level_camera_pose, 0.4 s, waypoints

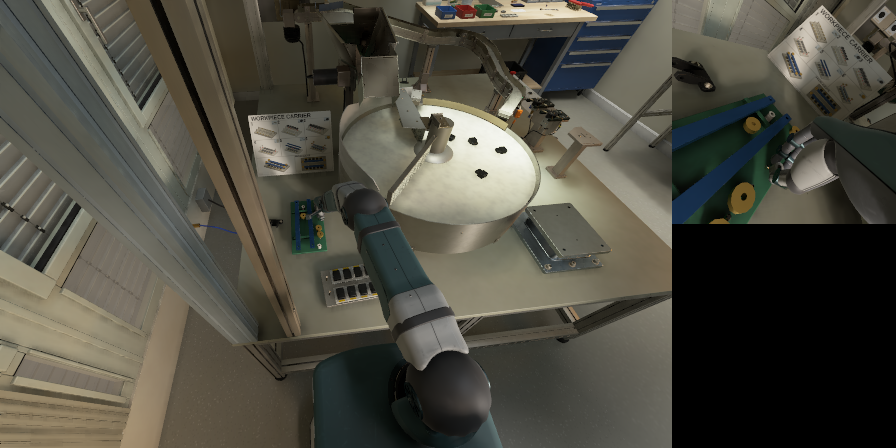R -64 889 741, 0 100 0, -29 0 96, 4, tips 15 37 125, 24 58 126, 6 56 125. Base. Camera 919, 0 79 62, 100 0 0
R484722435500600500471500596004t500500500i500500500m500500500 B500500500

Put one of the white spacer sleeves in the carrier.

R484714435500600500471500596000t501511497i498494498m500496499
